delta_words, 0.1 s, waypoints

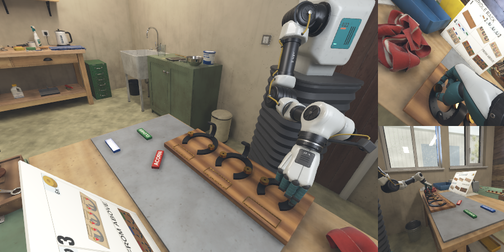R 299 393 324, 0 100 1, -63 0 -78, 8, tips 10 31 125, 18 63 126, 7 44 71, -10 42 62, -21 41 56. Base. Camera 447, 2 50 87, 100 -5 0

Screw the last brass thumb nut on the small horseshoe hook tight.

R right 1 up 1 tipaway 0 open 7t505494500i497505500m500500500r500500499l500500499 B500500500
